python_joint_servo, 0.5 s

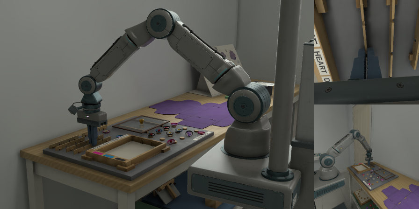R joints 0 47 10 89 -10 46 -70, 629 68 838, -1 0 -100, 99 -11 -1, 2. Torso joints 497. Base. Camera -314 1274 1374, 47 -85 -25, -87 -48 0
arm.servo_j([-0.004, 0.817, 0.170, 1.549, -0.172, 0.799, -1.220])
arm.gripper.move(0.002)
torso.move(0.497)
base.move(0.000, 0.000, 0.000)

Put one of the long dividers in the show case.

arm.servo_j([0.002, 0.759, 0.180, 1.571, -0.165, 0.833, -1.221])
arm.gripper.move(0.004)
